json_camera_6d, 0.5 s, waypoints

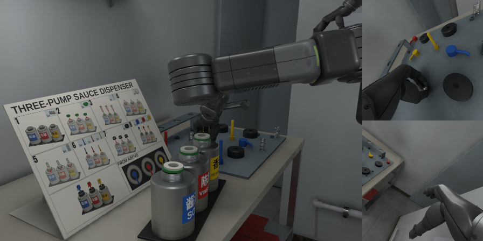R 623 -340 1405, 0 96 27, -83 -16 54, 96, tips 15 -12 123, 21 106 124, 4 106 125, -13 107 122, -28 104 102. L 98 93 1131, 0 96 27, 13 27 -96, 7, tips 15 -34 125, 24 -57 126, 7 -55 126, -10 -40 66, -22 -39 60. Base. Camera 421, 0 -96 -27
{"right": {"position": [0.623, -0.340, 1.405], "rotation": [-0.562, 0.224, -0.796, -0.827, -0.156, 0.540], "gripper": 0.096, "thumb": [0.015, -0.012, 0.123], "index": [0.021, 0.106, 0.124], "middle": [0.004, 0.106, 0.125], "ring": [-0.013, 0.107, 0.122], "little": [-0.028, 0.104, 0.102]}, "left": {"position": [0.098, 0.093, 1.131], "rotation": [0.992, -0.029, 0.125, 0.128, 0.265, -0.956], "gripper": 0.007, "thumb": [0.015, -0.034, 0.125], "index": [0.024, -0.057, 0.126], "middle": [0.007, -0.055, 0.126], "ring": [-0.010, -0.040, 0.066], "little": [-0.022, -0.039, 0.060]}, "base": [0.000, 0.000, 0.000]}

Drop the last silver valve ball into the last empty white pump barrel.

{"right": {"position": [0.623, -0.341, 1.405], "rotation": [-0.563, 0.225, -0.795, -0.827, -0.157, 0.540], "gripper": 0.096, "thumb": [0.015, -0.012, 0.123], "index": [0.021, 0.106, 0.124], "middle": [0.004, 0.106, 0.125], "ring": [-0.013, 0.107, 0.122], "little": [-0.028, 0.104, 0.102]}, "left": {"position": [0.098, 0.083, 1.127], "rotation": [0.992, -0.029, 0.125, 0.128, 0.266, -0.956], "gripper": 0.000, "thumb": [0.016, -0.041, 0.123], "index": [0.023, -0.055, 0.125], "middle": [0.006, -0.052, 0.124], "ring": [-0.009, -0.040, 0.062], "little": [-0.021, -0.039, 0.056]}, "base": [0.000, 0.000, 0.000]}
